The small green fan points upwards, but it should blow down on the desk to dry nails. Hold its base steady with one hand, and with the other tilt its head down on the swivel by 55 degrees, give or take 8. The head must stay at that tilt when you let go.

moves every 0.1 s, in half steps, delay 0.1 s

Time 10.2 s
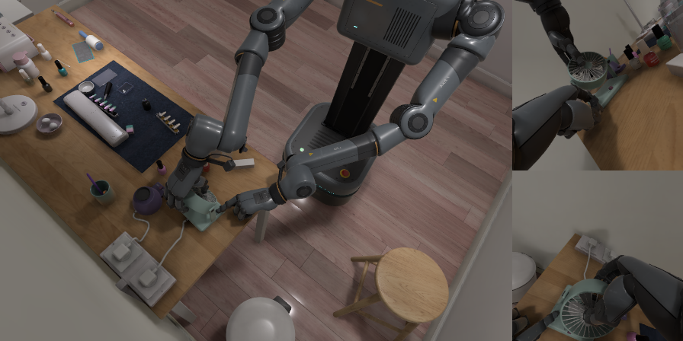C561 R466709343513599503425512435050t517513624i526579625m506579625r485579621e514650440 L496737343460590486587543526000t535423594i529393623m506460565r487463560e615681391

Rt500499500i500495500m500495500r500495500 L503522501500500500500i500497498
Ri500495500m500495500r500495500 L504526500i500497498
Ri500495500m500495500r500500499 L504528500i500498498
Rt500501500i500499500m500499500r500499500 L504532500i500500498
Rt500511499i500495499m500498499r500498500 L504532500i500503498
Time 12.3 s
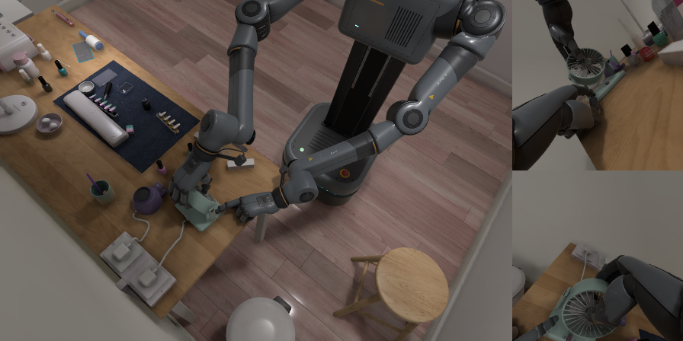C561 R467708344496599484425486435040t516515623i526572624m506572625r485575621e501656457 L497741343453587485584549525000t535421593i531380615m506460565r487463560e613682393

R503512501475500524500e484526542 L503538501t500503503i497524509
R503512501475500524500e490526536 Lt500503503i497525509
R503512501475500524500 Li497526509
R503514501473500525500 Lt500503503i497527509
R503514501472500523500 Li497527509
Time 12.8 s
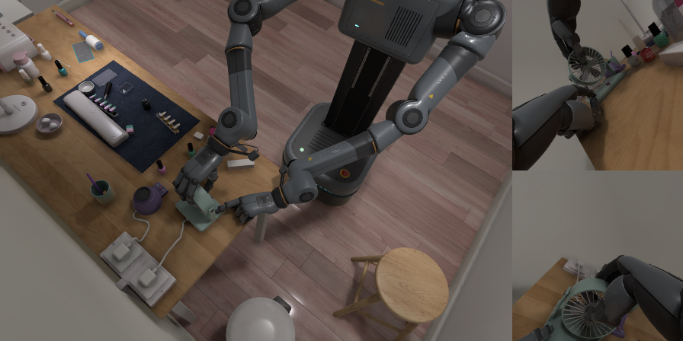C561 R468708345476590464431458441040t516515623i526572624m506572625r485575621e499663466 L497741343453587485583550525000t535423594i530382617m506460565r487463560e613682394

R502514499474500522500 Li497528509
R502516499475500524500 Li497529509
R502516499473500525500 Li497531509
R502516499476500522500 Lt500501502i497531509
R501516497480500520500e509518501 Li497532509
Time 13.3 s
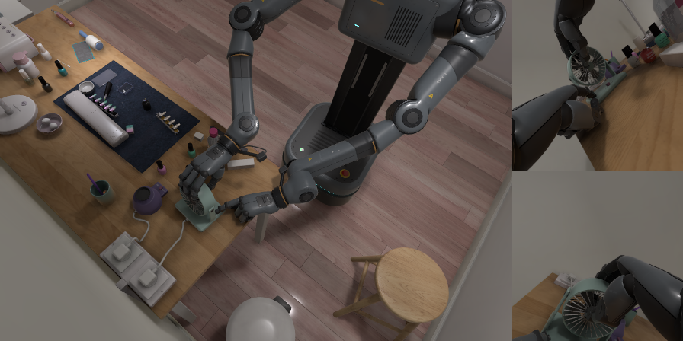C561 R470708347458572445443432454040t516516623i526572625m506572625r485575621e501671471 L497741343452587485583550525000t535424596i530384618m506460565r487463560e612682394

R500516496485500516500 Lt500500501i497532509
R498516494489500510500 Li497532509
R497514492492500507500 Lt500499499i496535508
Lt500499498
Lt500499498i496536508
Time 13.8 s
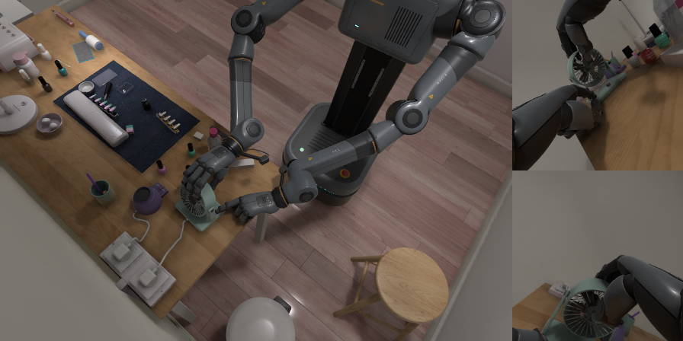C561 R470708347453564439449424459040t516516623i526572625m506572625r485575621e501673471 L496740343452586485583550525000t535424596i530385619m506460565r487463560e613682394

hold
Li496536507
R493510494502500499500
Li496537507
R495510493t505528494 Li496536507
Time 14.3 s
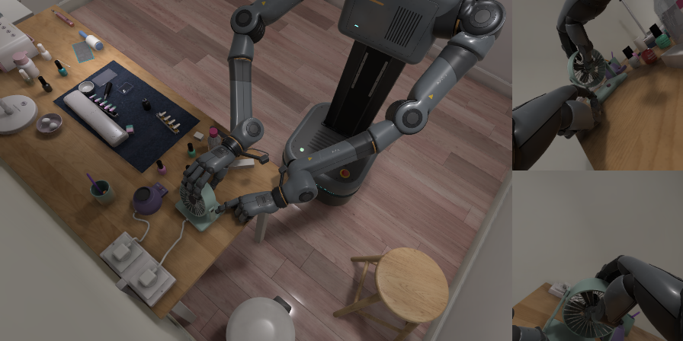C561 R470708347454566440448425458040t516516623i526572625m506572625r485575621e501673471 L496740343452586485583551525000t535423595i530386619m506460565r487463560e613682394

hold
R493508494502500499500
Li496536507
hold
R495510493 Li496537507
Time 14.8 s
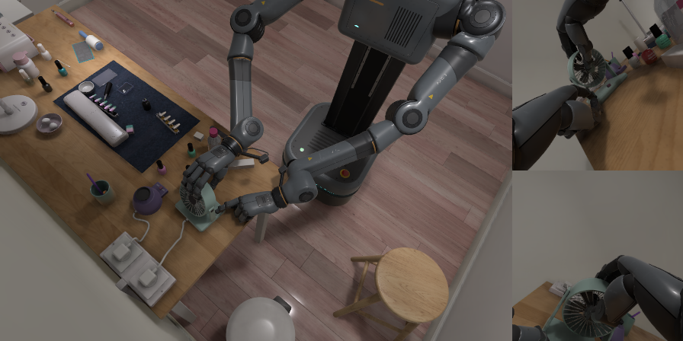C561 R470708347454566441448426457042t517514624i526572625m506573625r485575621e501672472 L496740343452586485583551525000t535423595i530387619m506460565r487463560e613682394

Rt503520497i499490498m500494498r500497500 Li496537506
Rt501506500i500497500m500498500r500499500
Rt500499500i500501500m500501500r500501500 Li496538506
Rt500499500i500501500m500501500r500502500
Rt500499500i500502500m500502500r500502500
Rt501498500i500502500m500502500r500503500
Rt501495500i501507500m500508500r499506500
R494508496t501489500i501512500m500512500r499511500
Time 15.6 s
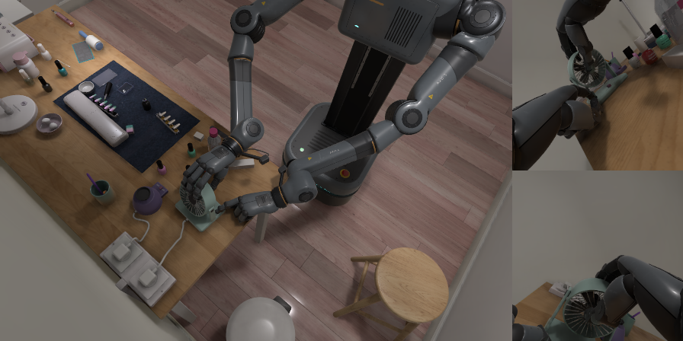C561 R470709347454566440449425458049t517511624i526576625m506577625r485580621e501673471 L496740343452586485583551525000t535423595i530387619m506460565r487463560e612682394

Rt500487500i501516500m500516500r499514500
Rt500485500i502517500m500516500r499515500
Rt500485498i501514500m500517499r498517500
Rt500489498i501511499m500515499r499511500
Ri501508498r499508499
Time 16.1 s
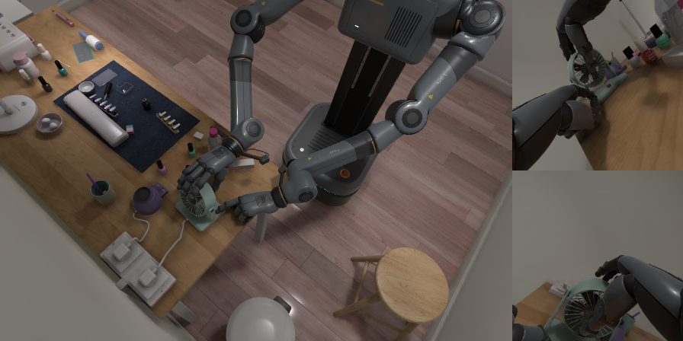C561 R470709347454566440449425458096t517490623i529601625m506603625r482603622e501673471 L496740343452586485583551525000t535423595i530387619m506460565r487463560e612682394

hold
Rm500501500
Rr500501500
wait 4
L511548502
R494508496 L509542501
L506532500
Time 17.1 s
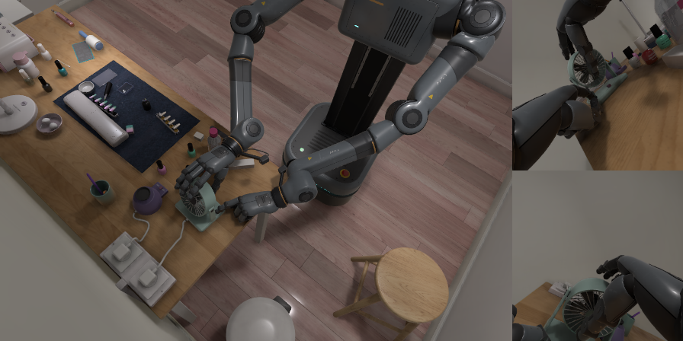C561 R470709347454566440449425458096t517487622i529606623m506607624r482607621e501673471 L496740343452587485583550525000t535423595i530389620m506460565r487463560e612682394

L500516500
R496506495500500500500 L496500500
R503498497496500501500 L495490498
R509486501492500503500 L497484497
R514468510 L508478499i498523501
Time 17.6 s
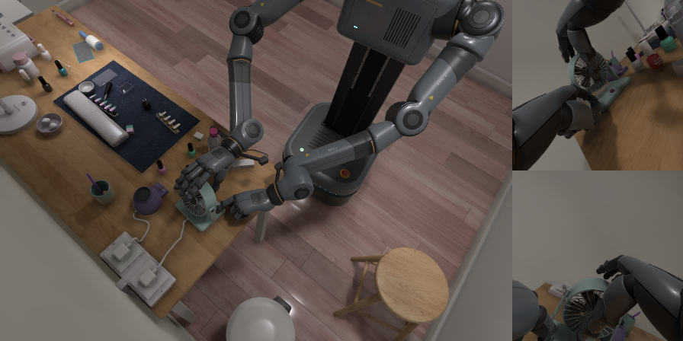C561 R470708347453564439449424460096t517487622i529606623m506607624r482607621e501673472 L493735342457589486586545526000t535423595i528410625m506460565r487463560e612680391

R519454516 L523470500i499515500
R515440524 L540452500i500505500
R507428531e473468536 L553440500i501485499
R496422540e470460541 L565438502i502478498
R487426541e474460544 L567442503i502480497
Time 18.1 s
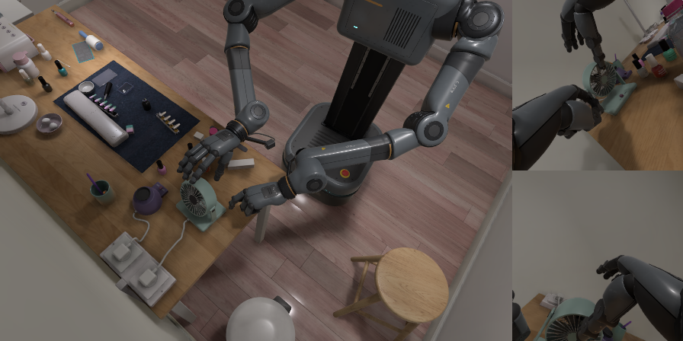C561 R473691354453563438449424460096t517487622i529606623m506607625r482607621e495666481 L505722342459590486587543526000t535424595i528406625m506460565r487463560e630684384

R485438535 L560452501i501488497
R489450528 L549462499i501491497
R494466517 L532474499e538488482
R495480510 L519484499
R497490503 L509492501
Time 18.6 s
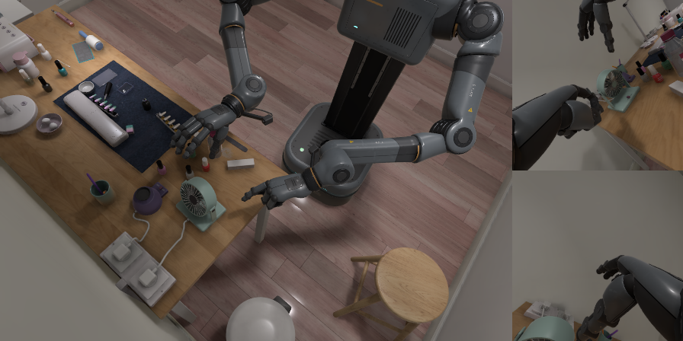C561 R471679361453563438449424460096t517487622i529606623m506607625r482607621e491660489 L516712342460590486587543526000t535423595i530390621m506460565r487463560e643682379

hold
L500500500
hold
hold
R501500502
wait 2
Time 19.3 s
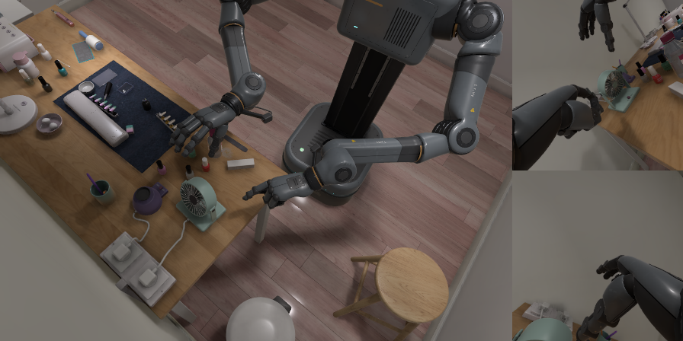C561 R470678361453563438449424460096t517487622i529606623m506607625r482607621e491660489 L517712342460590486587543526000t535423595i530390621m506460565r487463560e644682378

hold
hold
hold
hold
hold
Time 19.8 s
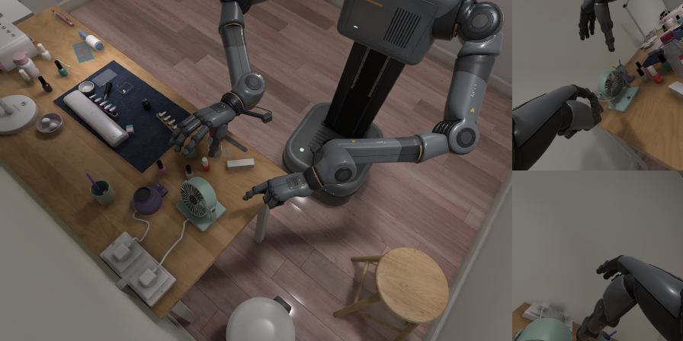C561 R470678361453563438449424460096t517487622i529606623m506607625r482607621e491660489 L517712342460590486587543526000t535423595i530390621m506460565r487463560e644682378

hold
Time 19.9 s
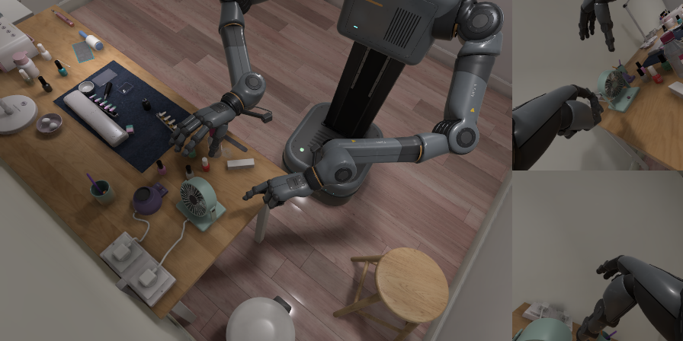C561 R470678361453563438449424460096t517487622i529606623m506607625r482607621e491660489 L517712342460590486587543526000t535423595i530390621m506460565r487463560e644682378

hold
hold
L500500500
done
